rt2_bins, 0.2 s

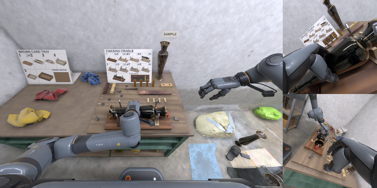R 463 -352 222, 5 23 -97, 17 96 24, 39, tips 17 19 124, 26 74 124, 6 74 124, -13 40 66. L 450 32 93, 26 1 -97, -97 -3 -26, 62, tips 17 -2 124, 27 -82 125, 6 -81 124, -15 -79 121. Base. Head 0 47. Camera 130 0 600, 68 0 -73, 0 -100 0

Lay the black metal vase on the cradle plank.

0 128 128 128 128 128 128 165 128 130 129 128 127 128 128 127 128 128 128 128 128 128 128 128 128 128 93 127 144 128 129 117 129 128 124 128 128 125 128 128 128 128 128 128
